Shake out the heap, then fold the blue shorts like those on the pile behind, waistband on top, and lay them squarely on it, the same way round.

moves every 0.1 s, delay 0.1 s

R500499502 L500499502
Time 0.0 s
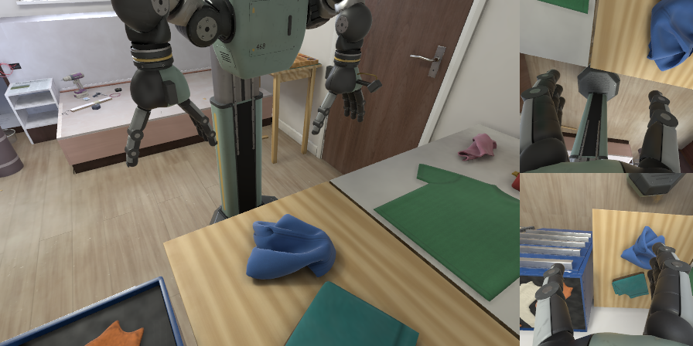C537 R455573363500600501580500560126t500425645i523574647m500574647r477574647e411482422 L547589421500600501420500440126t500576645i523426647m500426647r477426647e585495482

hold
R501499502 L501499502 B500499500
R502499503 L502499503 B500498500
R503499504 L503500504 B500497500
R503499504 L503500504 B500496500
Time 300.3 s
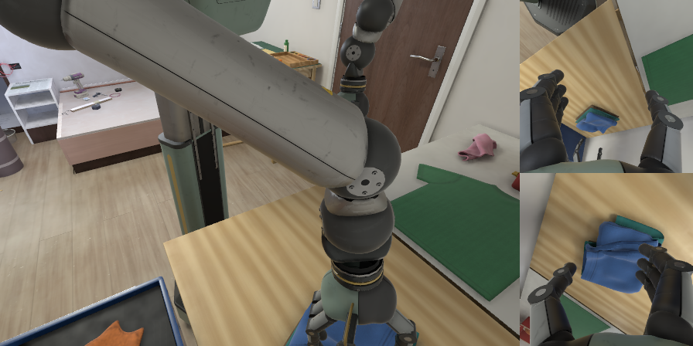C537 R533617297518598489406521528093t500444645i523555647m500555647r477554647e457506312 L551603409499598483600500495121t500571645i523431647m500431646r477431647e591502478

R498501512500481504500i500502500m500502500r500502500
R498501511499481503500
R499501512499481503500t500498500m500502500r500502500e511496501
R499501512500481504500i500501500
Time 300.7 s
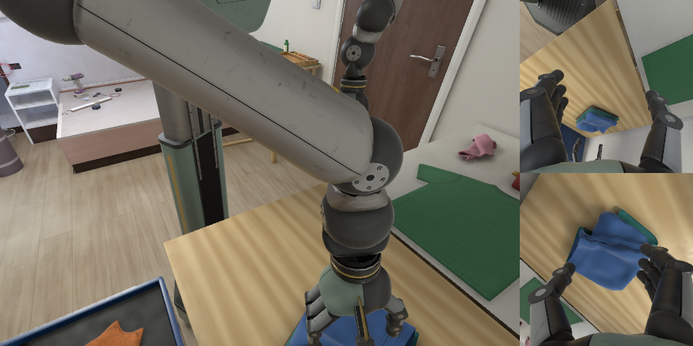C537 R533618302516599494401516500096t500442645i523556647m500556647r477556647e459505312 L551603409499598483600500495121t500571645i523431647m500431646r477431647e591502478

R498501511500481504500i500502500r500502500
R498502511500482504500m500501500
R498502511500483504500
R498503511500484503500t500498500m500501500
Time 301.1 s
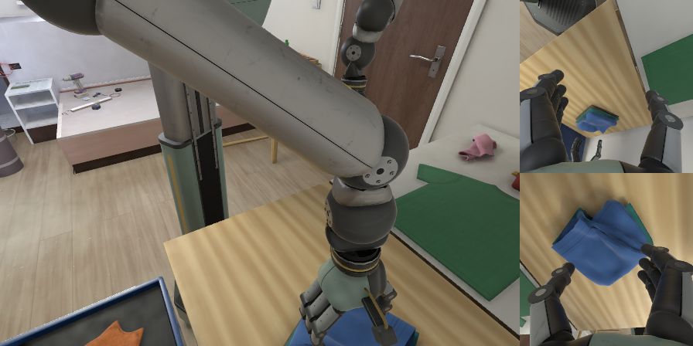C537 R532619306511599498404510472098t500441645i523558647m500558647r477558647e463503313 L551603409499598483600500495121t500571645i523431647m500431646r477431647e591502478

R498504511499485503500
R498504511499485503500
R498504511500484503500
R498505511500484503500i500501500m500501500r500501500
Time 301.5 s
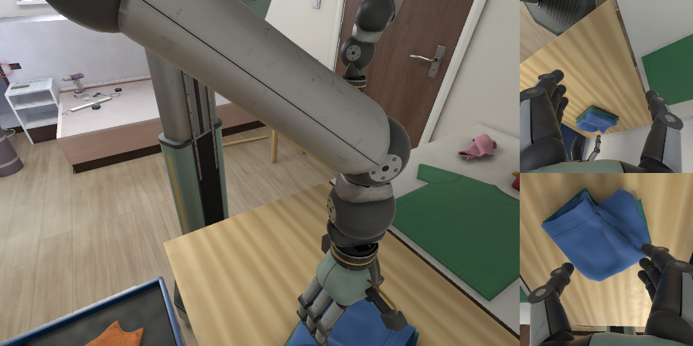C537 R531621310507600499414506450100t500440645i523558647m500558647r477558647e466503314 L551603409499598483600500495121t500571645i523431647m500431646r477431647e591502478

R498506510500485503500
R497507510500485503500
R498506509500486503500
R498506508499488503500
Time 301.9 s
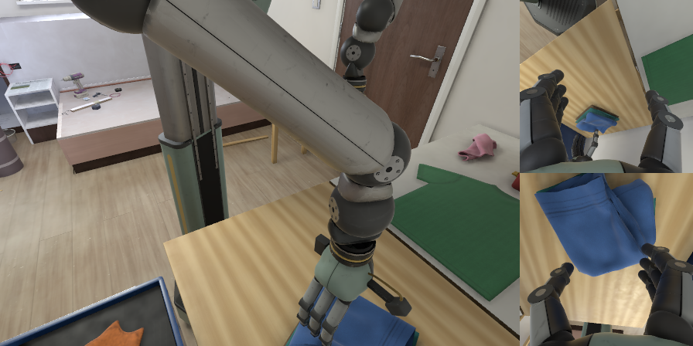C537 R530625314503600500427502431101t500439645i523559647m500559647r477559647e470503315 L551603409499598483600500495121t500571645i523431647m500431646r477431647e591502478

R498504507499491502500
R498503506500493501500
hold
hold
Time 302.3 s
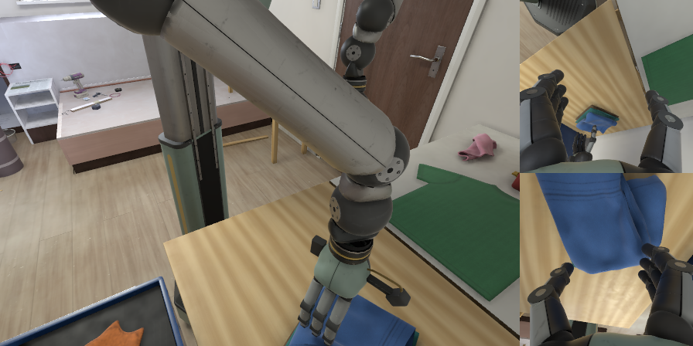C537 R530627316500600500437500422101t500439645i523559647m500559647r477559647e473504316 L551603410499598483600500495121t500571645i523431647m500431646r477431647e591502478

R499499501500500500500
hold
hold
R500502501
R499505501t500499500i500501500m500501500r500501500
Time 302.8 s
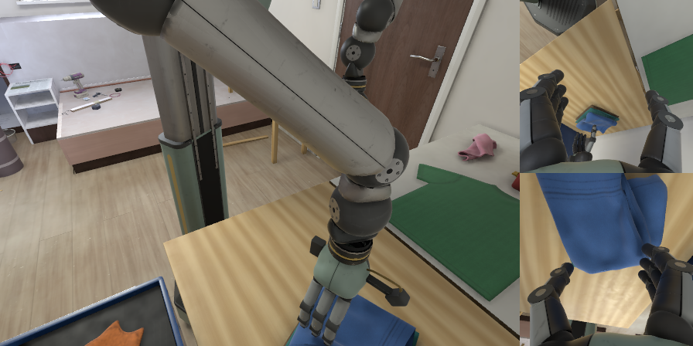C537 R529627316500600500437500422101t500439645i523559647m500559647r477559647e473504316 L551603409499598483600500495121t500571645i523431647m500431646r477431647e591502478

R498509501
R498511501
R498512501
R499511501t500498500i500502500m500502500r500502500
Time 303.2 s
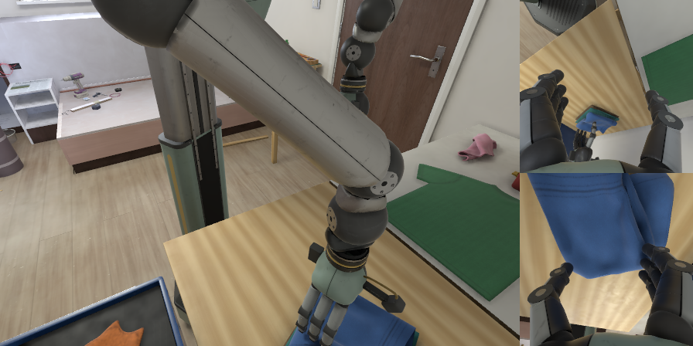C537 R529632316500600500437500422103t500439645i523559647m500559647r477559647e474507317 L551603409499598483600500495121t500571645i523431647m500431646r477431647e591502478

R499509501
R498509502
R499508502t500499499i500502499m500502499r500502499
R499507502t500498499
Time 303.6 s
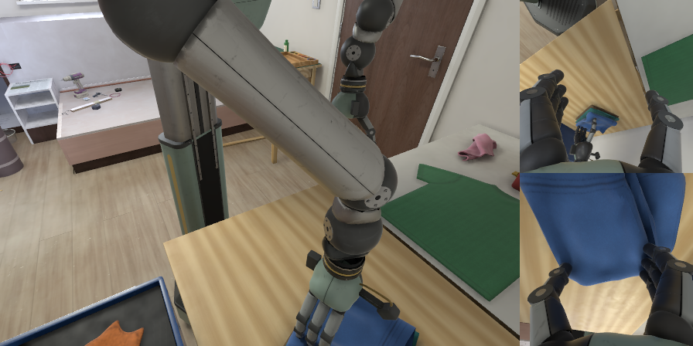C537 R529636316500600500437500422106t500437645i523561647m500561647r477561647e475510318 L551603410499598483600500495121t500571645i523431647m500431646r477431647e591502478

R499507501t500498500i500502500m500502500r500502500
R499506501i500501500r500501500
R499504502t500498500i500502500m500502500r500502500
R499503502i500501500m500501500r500501500
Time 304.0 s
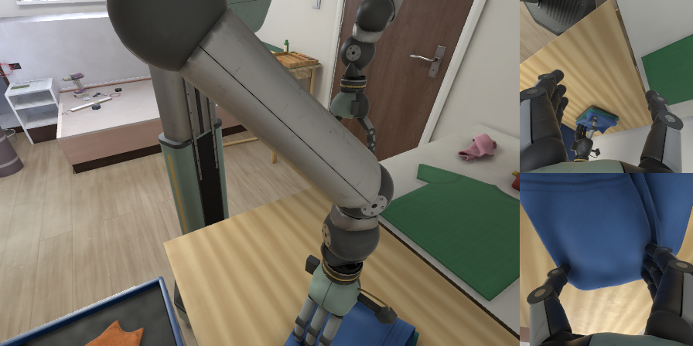C537 R529639317500600500437500422110t500435645i523563647m500563647r477563647e476512319 L551603410499598483600500495121t500571645i523431647m500431646r477431647e591502478

hold
R499500501r500501500
hold
Rt500499500
Rt500497500i500502500m500502500r500502500
R499500501500500500500t500496500i500503500m500503500r500504500
Rt500496500i500503500m500503500
hold
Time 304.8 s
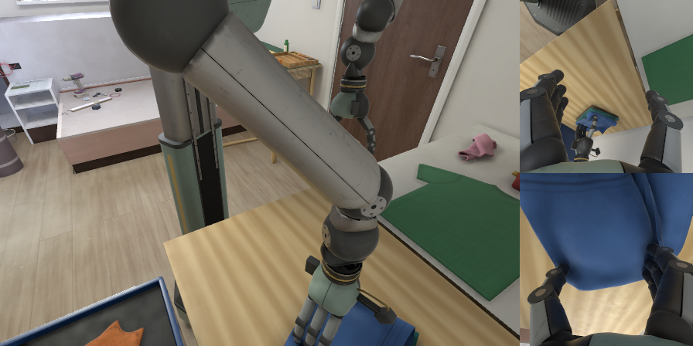C537 R529640317500600500437500422115t500432645i523566646m500566647r477566647e477513319 L551603410499598483600500495121t500571645i523431647m500431646r477431647e591502478

Rt500497500i500502501m500502500r500503500
Rt500496499i500504500m500504499r500504499
R498501501i500504500m500504500
hold
Rt500498500i500503500m500503500r500503500
Rt500497499i500504499m500504499r500504500
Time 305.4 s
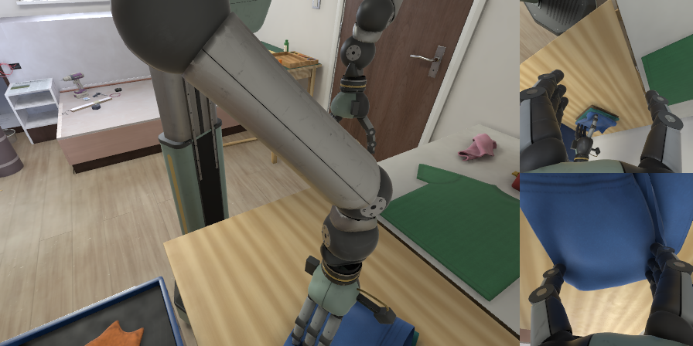C537 R529640317500600500437500422126t500427644i523571647m500571647r477571646e477513319 L551603410499598483600500495121t500571645i523431647m500431646r477431647e591502478

Rt500497500r500504500
Rt500498500
Rt500498500i500503499m500504499r500502500
Rt500498500i500504499m500504499r500502500
R499501500t500499501m500504500r500502500
Rt500500501m500502500
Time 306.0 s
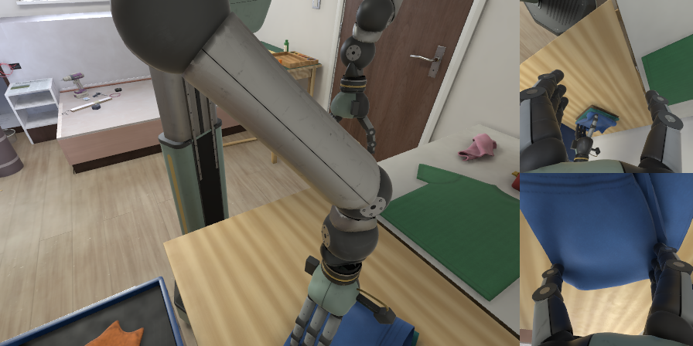C537 R528640317500600500437500422126t500424645i523575646m500576646r477576646e477513319 L551603410499598483600500495121t500571645i523431647m500431646r477431647e591502478

R499500501
Rt500501500i500501500r500499500
Rm500500501
Rt500499499m500499500r500498500
Ri500500501m500499500r500498501
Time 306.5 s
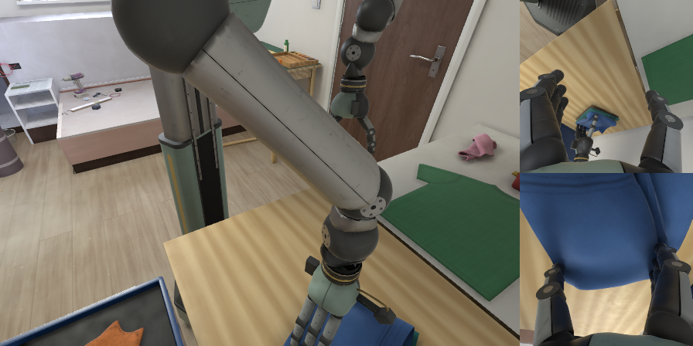C537 R528640317500600500437500422126t500426646i523576646m500576647r477576646e477513319 L551603410499598483600500495121t500571645i523431647m500431646r477431647e591502478

Rm500499500r500498501
R499500501t500499500m500499500r500498501
R499497501t500499500i500500499m500498500
R499493501m500497500r500497501
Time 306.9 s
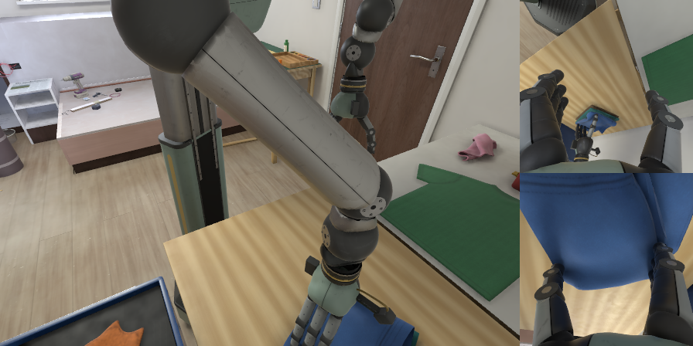C537 R528640317500600500437500422126t500425645i523575648m500575646r477575646e477513319 L551603410499598483600500495121t500571645i523431647m500431646r477431647e591502478

R500489501i500499499
R501486500t500501500r500498500
R502485500t500504501i500498500m500498500r500499500
R502486500t500508503i500496502m500496502r500497501
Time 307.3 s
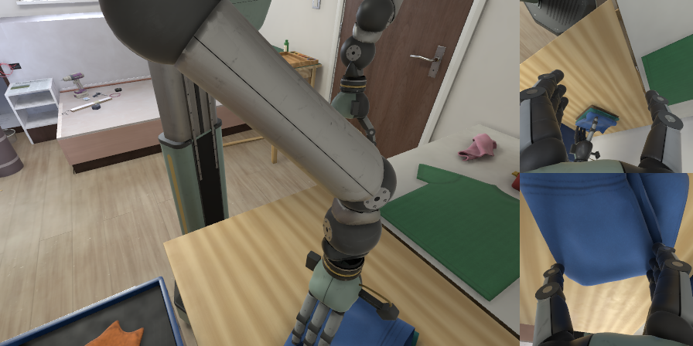C537 R529636316500600500437500422126t500425645i523573647m500572647r477572647e476510318 L551603409499598483600500495121t500571645i523431647m500431646r477431647e591502478

R503487499499500499500t500514504i500493502m500493502r500494502
R505488498498500498500t500499499i500500499m500499500r500500499
R508490496498500497500t500499498i500499499m500498499r500499499e499500500
R512490494498500497500t500497497i500499498m500499498r500499498e499505501
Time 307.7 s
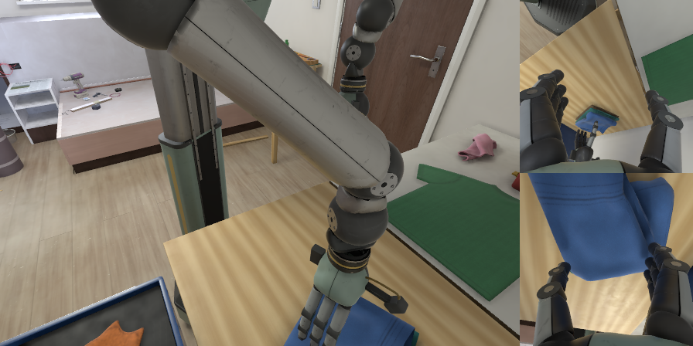C537 R531631315502600498437500422117t500432647i523569648m500568648r477569648e474507317 L551603410499598483600500495121t500571645i523431647m500431646r477431647e591502478

R514491493497500497500t500501498i500497499m500497499r500497499e503503502
R516492492497500497500t500503499i500496500m500496500r500496500e507502503
R516493494498500497500t500504499i500495500m500495500r500495500
R511495496499500498500i500495500r500495500
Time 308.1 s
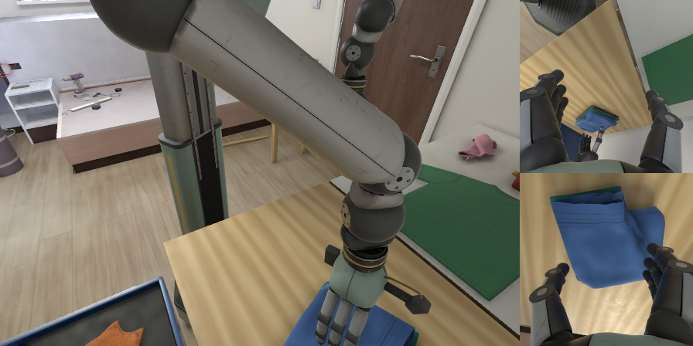C537 R538627311507600495437500422113t500433645i523565647m500564647r477565647e474508317 L551603410499598483600500495121t500571645i523431647m500431646r477431647e591502478

R505497498t500503500m500498500
R501498500t500500501i500499500m500499500r500499500
Rt500506502i500497501m500496501r500497501
Rt500502500i500500499m500500499r500499500
